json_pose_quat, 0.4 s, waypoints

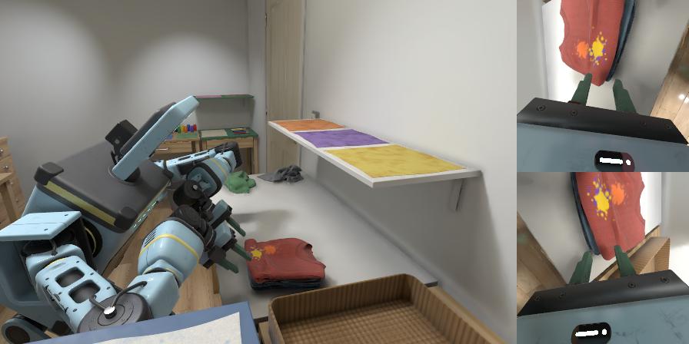R 483 -105 98, 65 25 -72, 72 12 69, 41. L 458 26 95, 69 -2 -72, -72 -12 -69, 39. Base. Camera 561 -787 598, -4 94 -33, 100 3 -1
{"right": {"position": [0.483, -0.105, 0.098], "rotation": [0.190, 0.580, 0.723, 0.324], "gripper": 0.041}, "left": {"position": [0.458, 0.026, 0.095], "rotation": [0.240, -0.691, 0.618, -0.288], "gripper": 0.039}, "base": [0.000, 0.000, 0.000]}

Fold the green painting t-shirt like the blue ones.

{"right": {"position": [0.486, -0.104, 0.142], "rotation": [0.140, 0.598, 0.740, 0.273]}, "left": {"position": [0.461, 0.027, 0.139], "rotation": [0.185, -0.713, 0.629, -0.247]}, "base": [0.000, 0.002, 0.002]}
